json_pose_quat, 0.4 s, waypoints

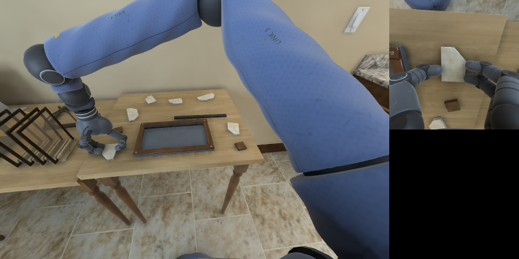R 562 301 11, -1 0 -100, 2 100 0, 45, tips 0 -36 160, 15 32 160, -15 32 160. Base. Head -6 43. Camera 138 -10 485, 73 -8 -68, -11 -99 0
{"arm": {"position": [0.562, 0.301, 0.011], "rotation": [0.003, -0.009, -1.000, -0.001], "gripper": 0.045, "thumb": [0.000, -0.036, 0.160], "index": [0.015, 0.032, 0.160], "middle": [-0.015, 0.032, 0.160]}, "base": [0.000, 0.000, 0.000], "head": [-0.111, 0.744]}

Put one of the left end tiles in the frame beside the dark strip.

{"arm": {"position": [0.562, 0.301, 0.013], "gripper": 0.030, "thumb": [0.000, -0.031, 0.158], "index": [0.015, 0.026, 0.158], "middle": [-0.015, 0.029, 0.159]}, "base": [0.000, 0.000, 0.001]}
